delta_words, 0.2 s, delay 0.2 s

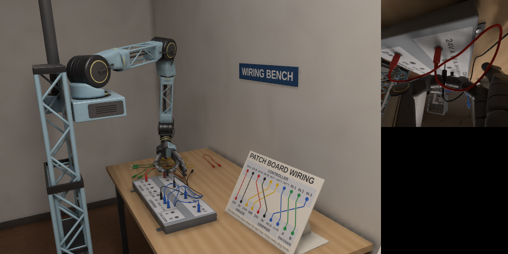R -159 677 1744, 4 70 -71, 100 3 9, 4, tips 0 -15 159, 30 94 176, 0 12 160, -30 94 176. Base. Camera 765, -1 24 97, 100 5 0

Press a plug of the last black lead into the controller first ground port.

R down 11 away 1 tipaway 0 close 4t500510494i500500500m500486492r500500500 B500500500
